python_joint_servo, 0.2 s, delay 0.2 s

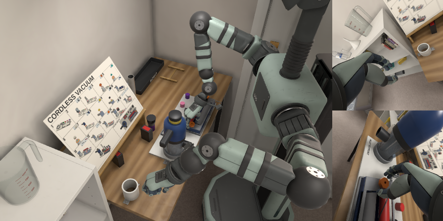R joints 118 19 5 137 -18 44 -58, 356 -142 64, -2 -2 -100, 85 52 -2, 42, tips 11 12 104, 20 66 106, 6 68 105, -8 34 52. L joints 147 62 44 108 60 -1 -47, 512 341 302, -1 -1 -100, -100 0 1, 26, tips 13 -20 105, 20 -58 106, 6 -58 105, -9 -34 55. Torso joints 715. Base. Camera 489 776 1092, -1 -70 -71, -100 1 0
right.servo_j([2.056, 0.324, 0.095, 2.399, -0.307, 0.769, -1.019])
right.gripper.move(0.042)
right.move_thumb(0.011, 0.012, 0.104)
right.move_index(0.020, 0.066, 0.106)
right.move_middle(0.006, 0.068, 0.105)
right.move_ring(-0.008, 0.034, 0.052)
left.servo_j([2.559, 1.074, 0.774, 1.885, 1.055, -0.014, -0.816])
left.gripper.move(0.026)
left.move_thumb(0.013, -0.020, 0.105)
left.move_index(0.020, -0.058, 0.106)
left.move_middle(0.006, -0.058, 0.105)
left.move_ring(-0.009, -0.034, 0.055)
torso.move(0.715)
base.move(0.000, 0.000, 0.000)

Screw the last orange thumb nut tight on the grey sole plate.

right.servo_j([2.076, 0.369, 0.055, 2.357, -0.370, 0.577, -1.235])
right.move_thumb(0.012, 0.012, 0.104)
right.move_middle(0.006, 0.067, 0.105)
right.move_ring(-0.008, 0.033, 0.056)
